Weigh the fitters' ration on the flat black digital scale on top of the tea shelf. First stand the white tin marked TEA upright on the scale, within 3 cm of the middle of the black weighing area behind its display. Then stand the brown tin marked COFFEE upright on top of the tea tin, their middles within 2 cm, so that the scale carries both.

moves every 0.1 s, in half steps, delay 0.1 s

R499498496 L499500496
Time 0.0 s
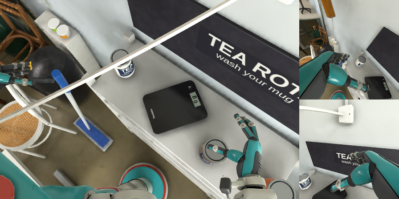C571 R528608271448553567569480569063t510492581i514570582m503570583r492570580l481569568e519640214 L425604304578555529554462425063t510508581i514431582m503430583r492430580l481431568e372566243

Rt500499500i500502500
Rt500495498i500507497m500504498r500502499
R497500497t500489494i500513493m500510495r500507496l500504498 L497498497
Rt500486491i500515490m500514492r500512493l499508494
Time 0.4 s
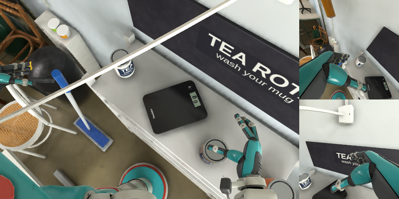C571 R528608271448553567569480569063t510489580i514573581m503572582r492571580l481569568e519640214 L425604304578555529554462425063t510508581i514431582m503430583r492430580l481431568e372566243

Rt498488491i500512491m500513491r500513492l498512489
Ri500508493m500509493
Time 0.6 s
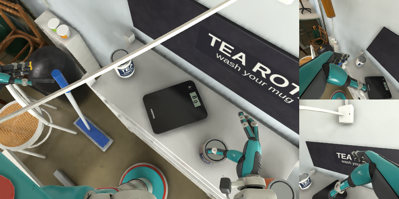C571 R528608271448553567569480569063t510480574i514582576m503582576r492579575l481574564e519640214 L425604304578555529554462425063t510508581i514431582m503430583r492430580l481431568e371566243

Rt499497497i500504495r500507494l499506494
Ri500503496
